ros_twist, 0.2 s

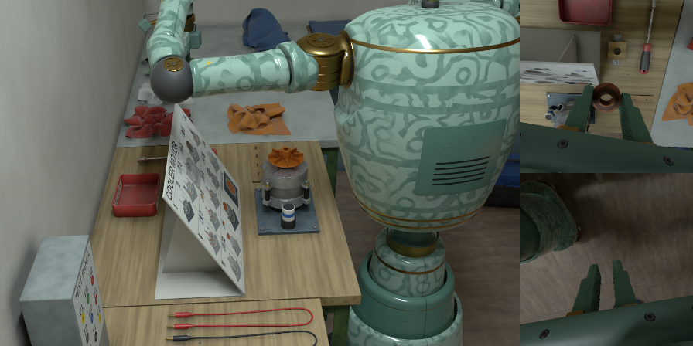R 423 -171 196, 0 0 -100, 96 -28 0, 16. L 306 506 323, 1 0 -100, 94 -34 1, 33. Base. Camera -1140 641 946, 83 -18 -53, -22 -98 -1

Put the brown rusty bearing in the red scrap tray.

right_twist: {linear: {x: 0.000, y: 0.000, z: 0.000}, angular: {x: 0.00, y: 0.00, z: 0.00}}
right_gripper: {position: 0.016}
left_twist: {linear: {x: -0.040, y: 0.077, z: -0.003}, angular: {x: 0.00, y: 0.00, z: 0.00}}
left_gripper: {position: 0.000}
cmd_vel: {linear: {x: 0.000, y: 0.000}, angular: {z: 0.00}}
